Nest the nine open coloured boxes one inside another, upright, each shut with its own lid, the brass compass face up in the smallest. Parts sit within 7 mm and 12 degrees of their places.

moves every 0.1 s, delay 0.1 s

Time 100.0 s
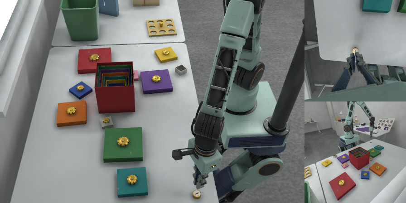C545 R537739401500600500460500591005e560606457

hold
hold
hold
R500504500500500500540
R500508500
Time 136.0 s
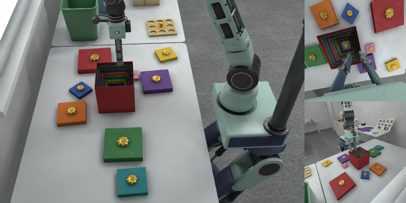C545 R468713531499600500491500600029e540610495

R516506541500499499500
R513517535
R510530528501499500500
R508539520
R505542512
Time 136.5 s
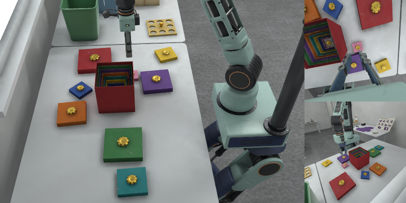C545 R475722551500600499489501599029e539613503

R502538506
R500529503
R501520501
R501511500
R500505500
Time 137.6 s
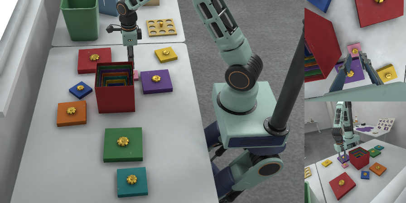C545 R476739553500600500489500599029e532619509

R499521500
R500523500
R500519501
R500512501
R500505500
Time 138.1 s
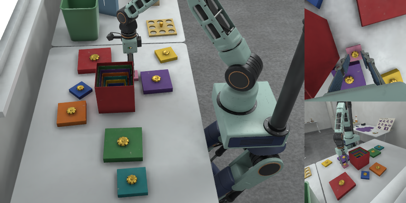C545 R476750554500600500489500599043e528623512

hold
hold
hold
R500500500500500500483
hold
hold
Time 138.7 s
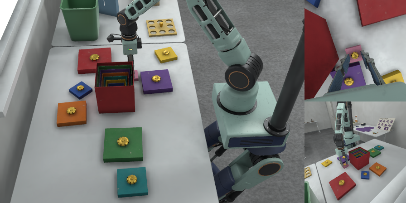C545 R476751554500600500489500599041e527623512

hold
hold
hold
R500496500
R500489500
R500479500
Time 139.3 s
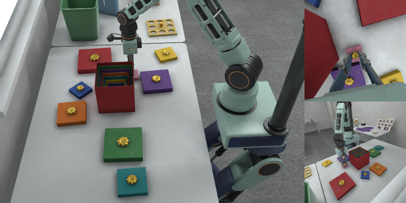C545 R476750554500600500489500599027e527623512

R499468499
R499458498
R499451496
R498448494
R497446490500500500500
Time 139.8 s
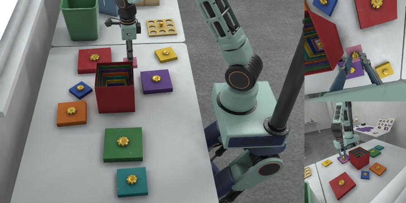C545 R475728552499600500489500599027e535616507

R495452485500501500500
R493458479500501501500
R490469473501500501500
R489482468501501501500
R486498463501501501500
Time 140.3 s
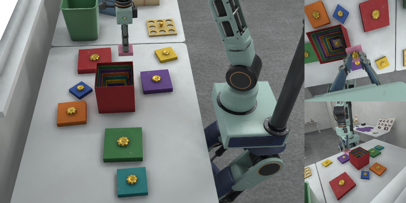C545 R471706541498600502490498600027e544609498

R484510458502501502500
R484519456502501502500
R486527459502501502500
R489534470
R493539480500500501500
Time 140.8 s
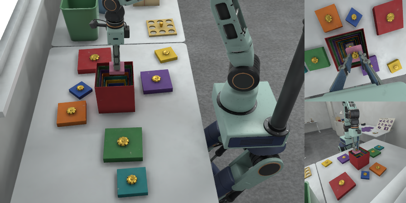C545 R464715520495600506493494600027e544608491

R496536490
R498528496
R499519499500500501500
R501512500
R500505501
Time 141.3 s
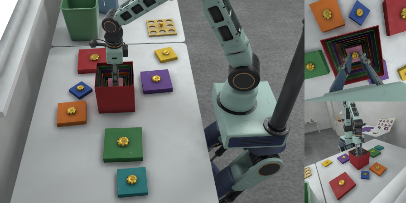C545 R462730515494600506493494600027e536611490

R500502501
R500501500
hold
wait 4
R500501500
R500503499
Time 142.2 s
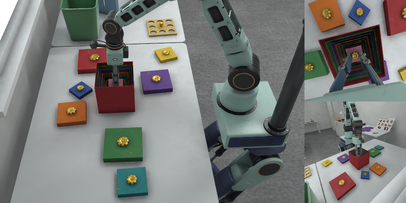C545 R462731516493600506493494600027e536612491

R500505499
R500506499
R500507500
R501507500
R501506500
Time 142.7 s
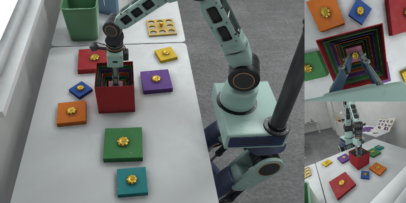C545 R462734515494600506493494600027e535612491

R500505500
R499505501
R498505501
R499504501
R499504501499500499500
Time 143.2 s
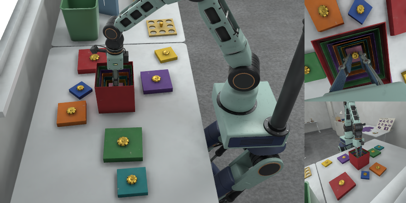C545 R462737516494600506493494600027e533614491

R500505501498500498500
R499506500497500497500
R499505500497500497500
R500506501497500497500
R499504501
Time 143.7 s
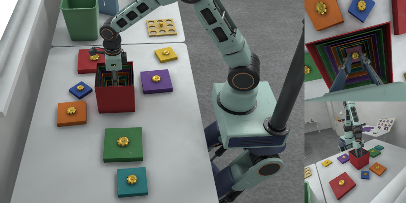C545 R462740516498600501492499600027e529616493

R500502500499500499500
hold
R500501500
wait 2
R500500500500500500505
hold
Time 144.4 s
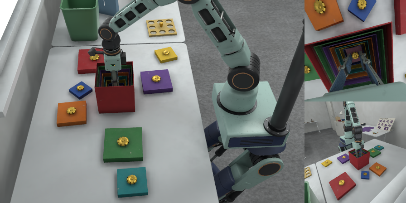C545 R462741516500600500492500600027e528617495

hold
hold
R500499500
R500494500
R500487500
R500477500
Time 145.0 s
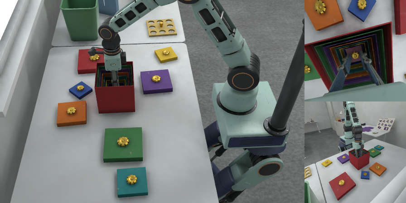C545 R462740516500600500492500600032e528617494

R500469500
R500463500
R501461500
R500466500
R500472500
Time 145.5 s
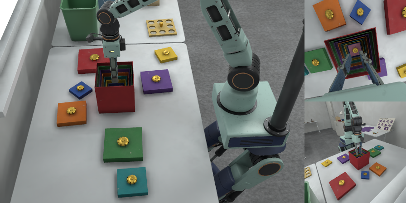C545 R462723516499600500492500600032e536612492

R500482500
R500489500
hold
hold
R500500500
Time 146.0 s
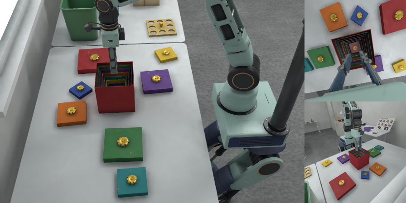C545 R462713516499600500492500600032e539610492

hold
hold
B500496500
B501488500
B501480500
B501475500
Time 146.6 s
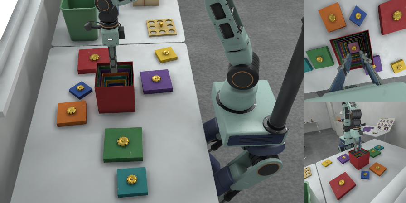C545 R461713519500600500492500600032e539610494

B501471500
B502469500
B502470500
B502474500
B501479500
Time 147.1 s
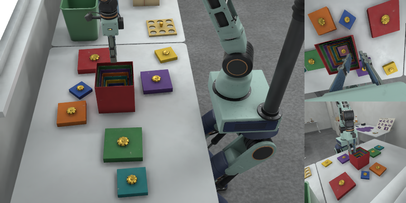C545 R460713535500600500492500600032e537610509

B500486500
R500500499 B500493500
hold
hold
hold
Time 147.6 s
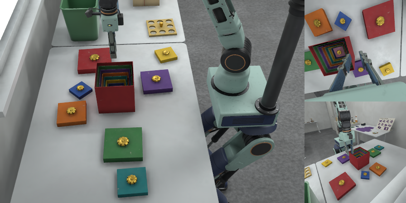C545 R459713540500600500492500600032e537610516

hold
R493500498500497500514
R485499496500494500500
R477499493500489500500
R470499491500484500500
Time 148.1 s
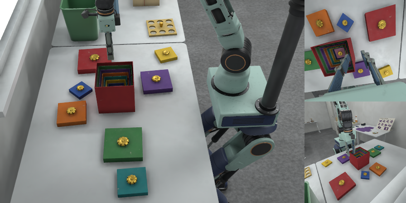C545 R455713539500600500486500599046e535611516

R469500491500482500500
R470500492500482500500
R471500492500482500500
R472501492500482500500
R472505492500482501500
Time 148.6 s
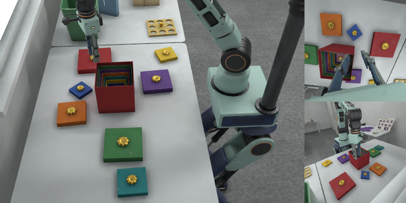C545 R438713534501600500453501589046e522620518

R470511491500482501500
R470523492500483500500
R473533493500486500500
R480539494500491501500
R487540496500495501500
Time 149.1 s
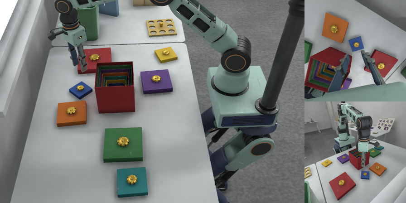C545 R423724530501600500429501571046e508633519

R494533498500497501500
R498526499
R500516500
R499509500
hold
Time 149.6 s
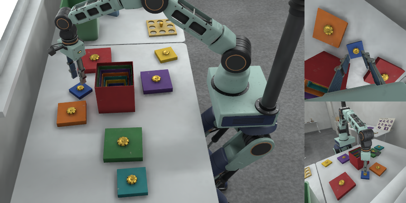C545 R421739529501600500426501568046e503641520

R500502500
hold
hold
hold
R500506501
R500514501
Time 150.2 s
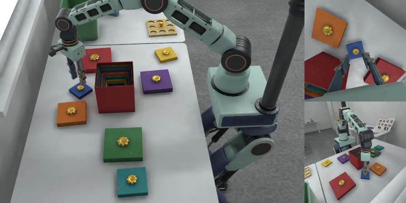C545 R420739529500600500426501568046e503641520

R500522502
R500523502501500501500
R500518501
R500512500
hold
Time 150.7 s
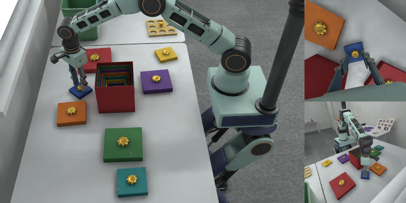C545 R421749530500600500426500568046e500644520

R500501500
hold
R500500500
R500500500500500500483
hold
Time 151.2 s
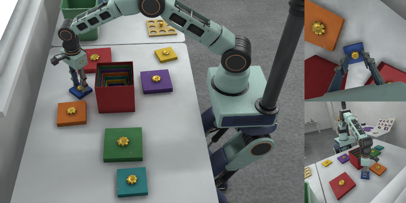C545 R421751530500600500426500568046e500645520

hold
hold
R500499500
R500493500
R500485500
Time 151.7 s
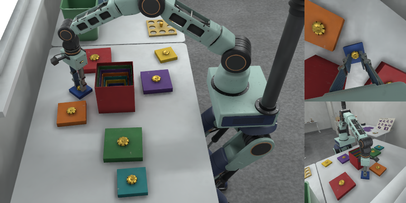C545 R421750530500600500426500568029e500645520

R500474500
R501464500
R502454499500501500500
R503449498
R506449497499502499500
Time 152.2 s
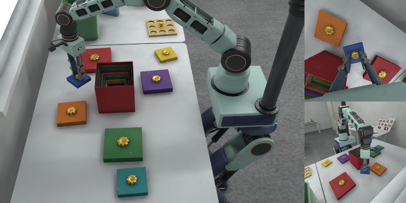C545 R421731530499600501427499568029e504638520

R508450497500504500500
R512457496500505500500
R516468494500507500500
R521480493500511500500
R526489491500514501500
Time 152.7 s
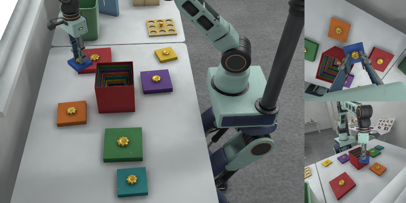C545 R427709527499600501435499576029e513627517

R529495490501515501500
R530495490501517501500
R530495489500518501500
R530497490500518501500
R531501489501518501500
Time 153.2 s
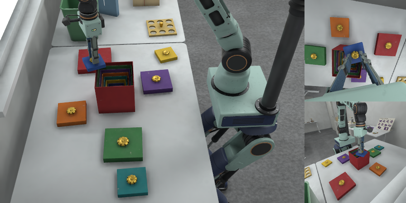C545 R444706522496600502461496592029e529614512

R531505489501518501500
R531513489500516501500
R528522490500514501500
R521531492500509500500
R512534496500505500500
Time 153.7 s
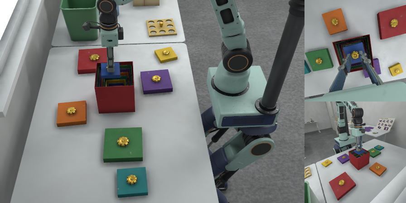C545 R460713516494600505490495599029e543607508

R505531498
R502524499
R501514500
R500507500
R500503500
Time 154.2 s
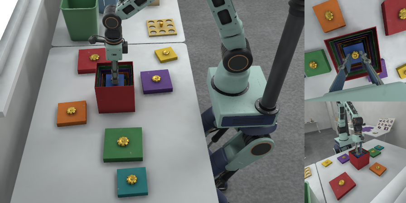C545 R462726515494600505493495600029e540608507

R500502500
hold
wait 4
R500501500
R501503500
R501506500
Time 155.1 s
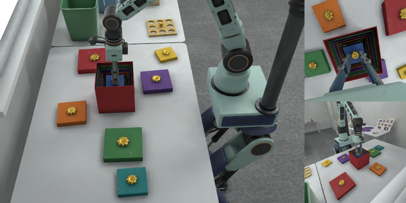C545 R462727515494600505493495600029e539608507

R501508500
R501509500
R501508499
R500506499
R500505500
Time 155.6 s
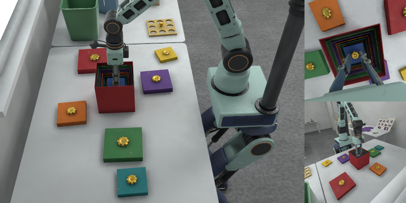C545 R463731515494600505493495600029e537609507

R499505501
R498505502
R498504501
R499504500500500499500
R500505500499500498500
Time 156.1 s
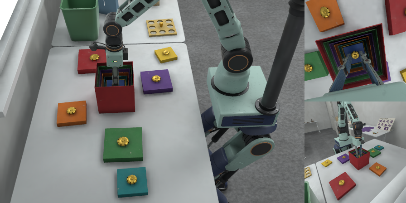C545 R462734516495600505493495600029e535610508

R499506501498500497500
R500506501497500497500
R500505500497500497500
R499504500498500498500
hold
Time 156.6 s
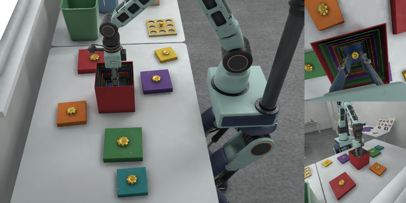C545 R462737516500600501493499600029e531613509

R500501500
hold
hold
R500500500500500500505
hold
hold
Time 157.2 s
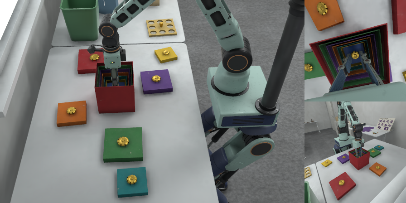C545 R462737516500600500493500600033e530613510

hold
R500496500
R500490500
R501480501
R502469502
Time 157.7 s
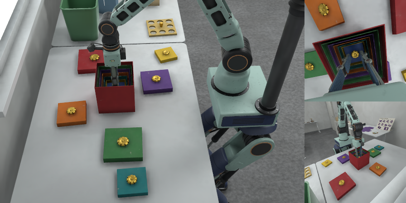C545 R462734516500600500493500600034e531612509

R504463506
R509462512500499500500
R516466521500498499500
R522474530500497499500
R526484537500497499500
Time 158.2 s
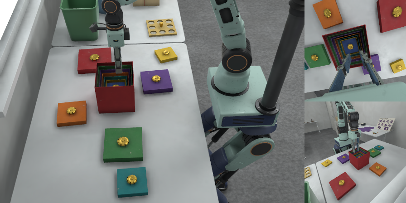C545 R467715523500600500490500600035e543607510

R530494541500496500500
R531502543500495500500
R531507543500495499500
R530510542500495499500
R530512542500495499500
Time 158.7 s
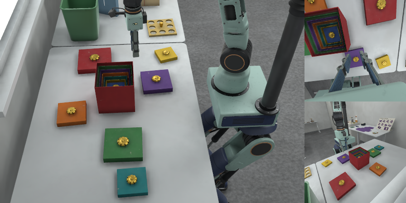C545 R483715546500600500482500598035e554604513

R530514542501495500500
R529516540501495500500
R530517541500495500500
R530517542500496500500
R529518540501496500500
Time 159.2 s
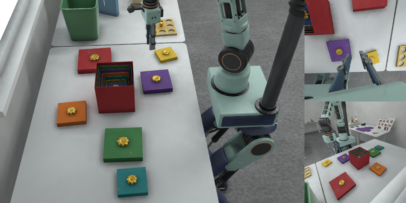C545 R500723569500600499473501596035e554604519

R529519540501496499500
R527520537501496499500
R523520532501497500500
R518517524501498500500
R512515517
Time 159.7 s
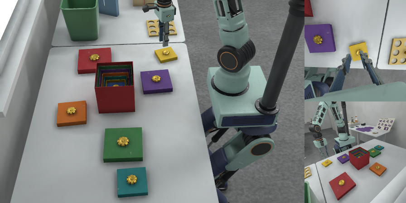C545 R513733587500600499467501594035e551608530

R507513511
R503508505
R501505501
hold
R500501500
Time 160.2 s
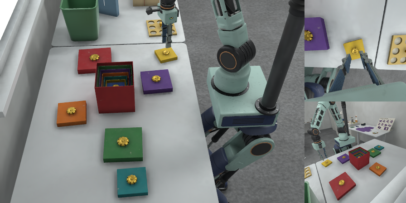C545 R517739592500600500466500594035e548610535

hold
R500500500
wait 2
R500507500500499500514
R500515500
R500521500
R499523500
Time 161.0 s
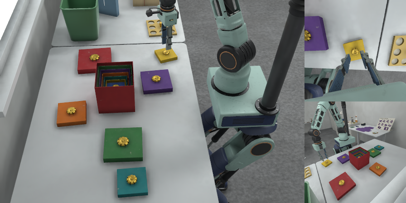C545 R517742592500600500465500594045e547611537

R499519499
R500513499
hold
hold
hold
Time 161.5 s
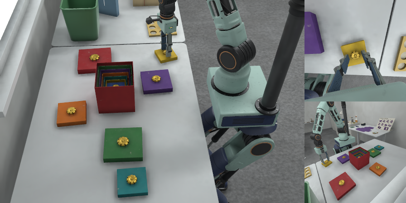C545 R517750592500600500465500594049e544614541

hold
R500500501500501500483
hold
hold
hold
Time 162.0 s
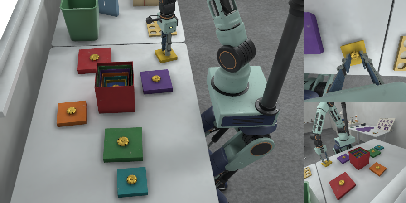C545 R517750592500600500466500594032e544614541

R500499500
R500494500
R500486499
R499475497
R497465495
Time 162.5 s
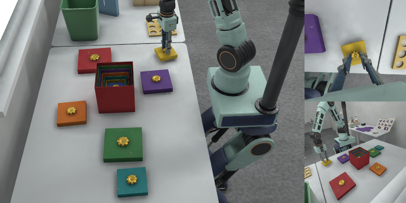C545 R517746592500600500466500594032e545613539

R492459489
R487457483500501500500
R482459475500502501500
R478464469500503501500
R475470465500504500500
